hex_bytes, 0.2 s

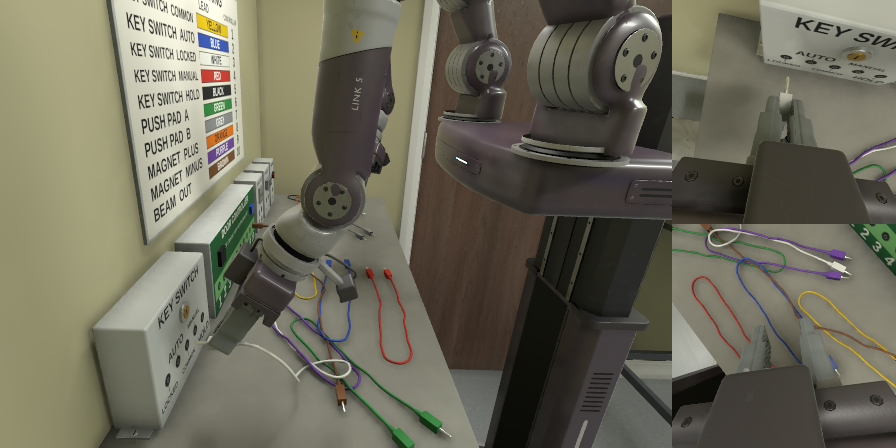R 25 229 722, -27 82 -51, -87 2 49, 31. L -121 300 386, -56 83 0, -1 0 100, 11. Base. Camera 419, 1 36 93, 100 -4 0

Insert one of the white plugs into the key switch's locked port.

7FF805801800800800ABB7F880582A800800800FFF800800800
